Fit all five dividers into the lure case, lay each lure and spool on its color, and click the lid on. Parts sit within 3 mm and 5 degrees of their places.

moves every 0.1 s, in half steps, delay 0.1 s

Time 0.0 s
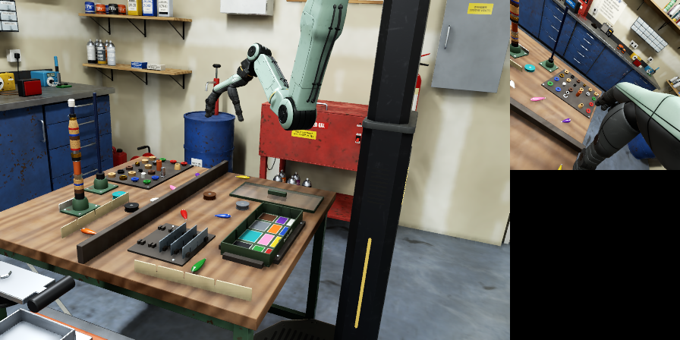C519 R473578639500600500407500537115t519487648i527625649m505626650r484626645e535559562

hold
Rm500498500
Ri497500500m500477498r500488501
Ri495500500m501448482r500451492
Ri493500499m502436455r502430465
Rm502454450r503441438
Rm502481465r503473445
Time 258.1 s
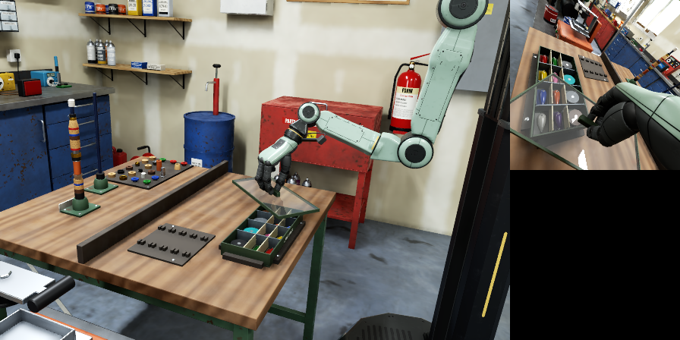C519 R521620559500600501409500458009t519545649i531573650m508573649r487551567e626579552

R489496427500542500500
R490494429500542500500
R491494426499542503500
R491494426499542503500
R489492427498542501500
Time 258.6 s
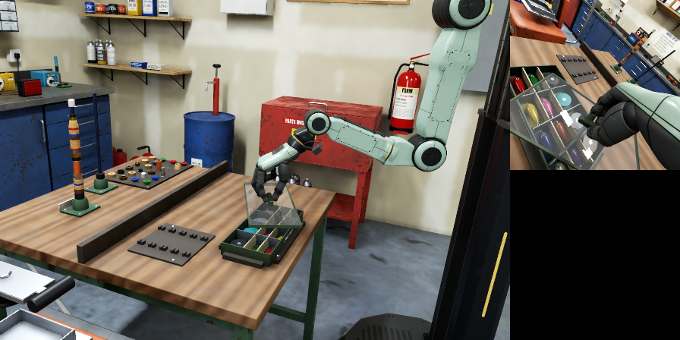C519 R518619539500600501400500498009t519545649i531573650m508573649r487551567e631580548

R489494427498544501500
R490498429498542501500
R492510449498528501500
R495524473500516500500
R499520491t503516495
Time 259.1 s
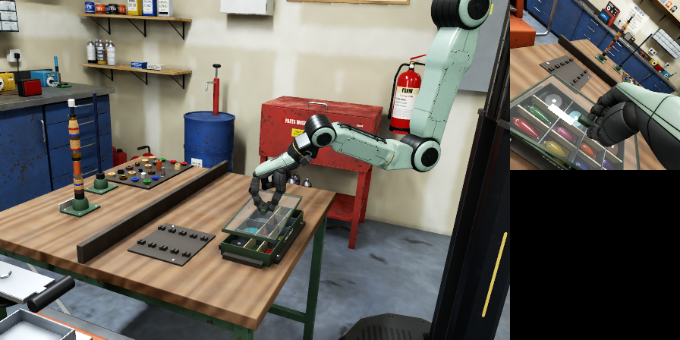C519 R515619521499600501406499534009t519545649i531573650m508573649r487551567e624579544

hold
hold
R504512500497502499500
R507524500496504500500
R505522501
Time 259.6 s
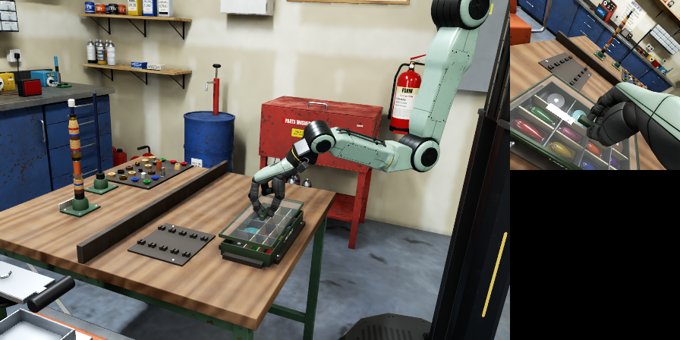C519 R515622519500600500407500537009t519545649i531573650m508573649r487551567e624579543

R501512502
R501506502
R500506500
R500506500
R500506500
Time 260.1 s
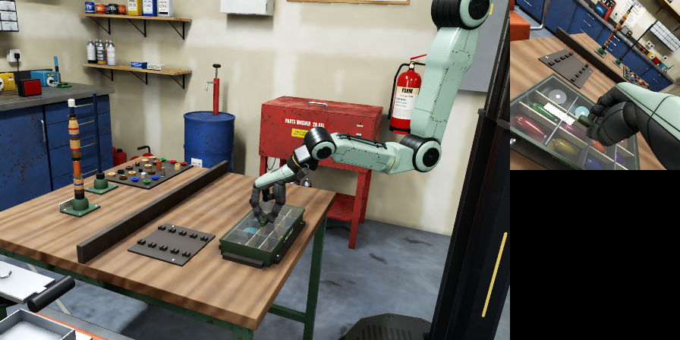C519 R515626520500600499408500538009t519545649i531573650m508573649r487551567e625579544

R500506500
R500506500
hold
hold
R500508500
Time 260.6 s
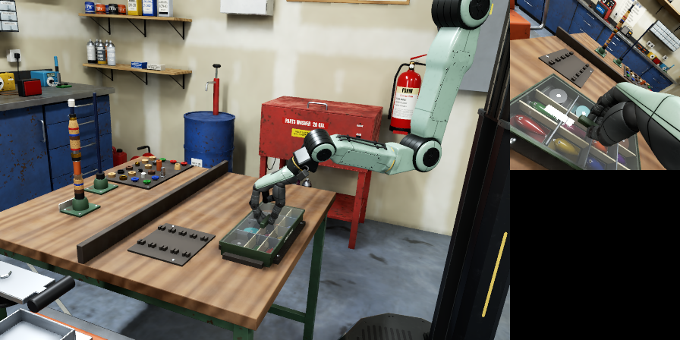C519 R515627519500600499408500538009t519545649i531573650m508573649r487551567e625579544

R500512500
R502514499
R503518501
R503522501
R503524501
R503528501
R503530501
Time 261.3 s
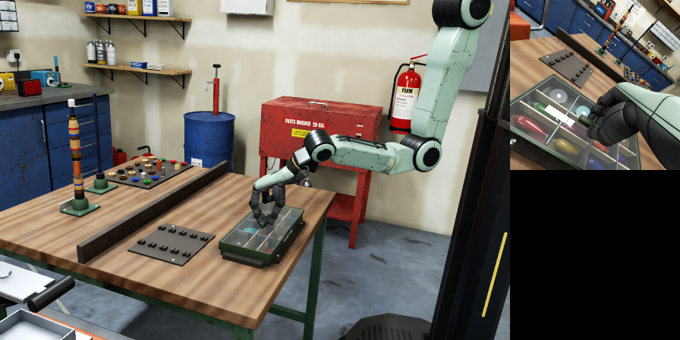C519 R515627519499600498408500538009t519545649i531573650m508573649r487551567e625579544

R503530501
hold
hold
R503522501
R503514501
R503506501
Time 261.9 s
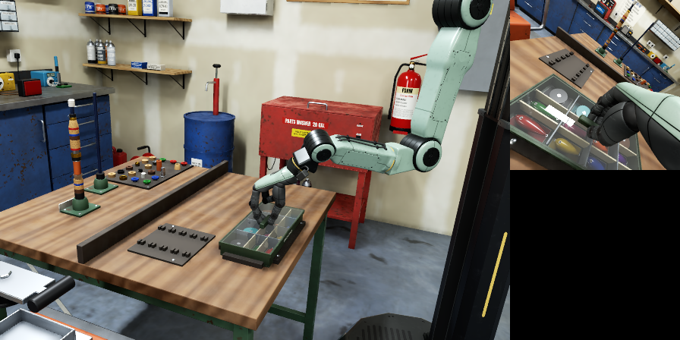C519 R515628519499600498408500538009t519545649i531573650m508573649r487551567e625579544

R503502501t501512496i499493498m500495498
R503500501t500504499i500498500m500498500
R503498501t500499500i500501500m500501500
R500496500
R500492500t500499500i500501500
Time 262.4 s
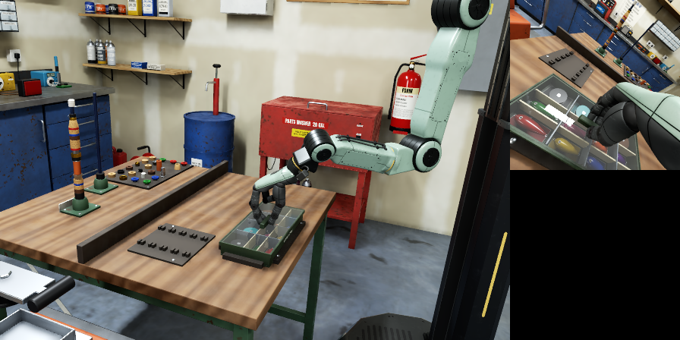C519 R515627519500600499408500538012t519544649i531574651m508575650r487551567e625579544

R500476500i500501500m500501500
R502456499
R511432496t500495500i500504500m500505500r500499502
R523414491t500496500i500500499m500501500r500498506
R532410488t500493500i500503500m500504500r500499506
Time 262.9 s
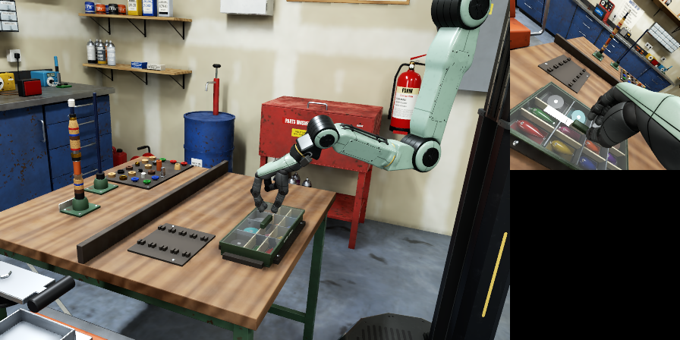C519 R517615519499600499408500538018t519541649i531577651m508578650r487551569e624579544

R536418486t500497500i500501500m500501500r500499507
R531436489t500495500i500504500m500505500r500499506
R521456492t500493500i500506500m500507500r500499505
R510478497t500490500i500509500m500510500
Ri500506500m500506500
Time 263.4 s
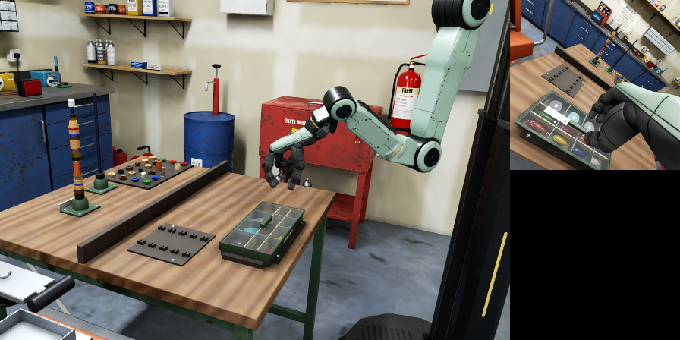C519 R525598516499600499408499538032t519532649i531582650m508584650r487549579e624579543

Ri500502500m500502500r500500501
Rm500498500
hold
Rm500498500
hold
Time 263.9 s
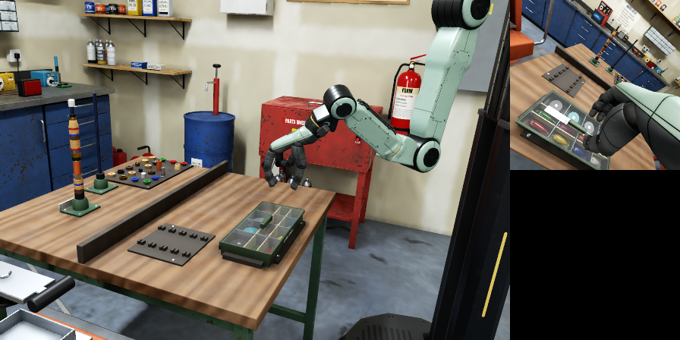C519 R525598516500600499408500538041t519526649i531586650m508587650r487549580e624579542

Rm500499500
hold
hold
hold
